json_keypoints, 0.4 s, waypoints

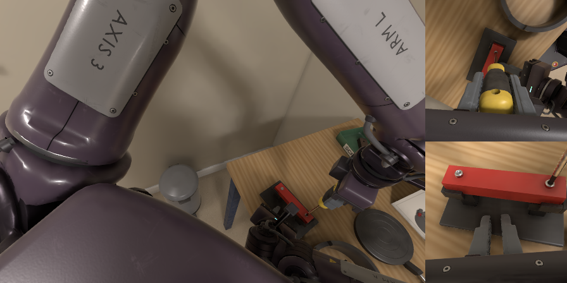R 385 -12 884, 73 -7 -68, -10 -100 -1, 13. L 403 -76 1079, 1 1 -100, -100 4 -1, 32. Base. Camera 111 43 1508, 48 36 -80, 60 -80 0
{"right": {"points": [297.0, -4.1, 965.8, 386.4, 4.0, 884.5, 383.2, -28.6, 884.3]}, "left": {"points": [401.3, -77.0, 1199.4, 376.8, -75.3, 1079.1, 429.1, -77.2, 1079.8]}, "base": [0.0, 0.0, 0.000]}

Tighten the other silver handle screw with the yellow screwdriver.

{"right": {"points": [298.4, -5.2, 959.7, 386.6, 3.1, 877.1, 383.5, -29.6, 877.0]}, "left": {"points": [401.2, -73.7, 1196.9, 396.1, -66.1, 1076.8, 408.6, -82.0, 1076.9]}, "base": [0.0, 0.1, 0.000]}
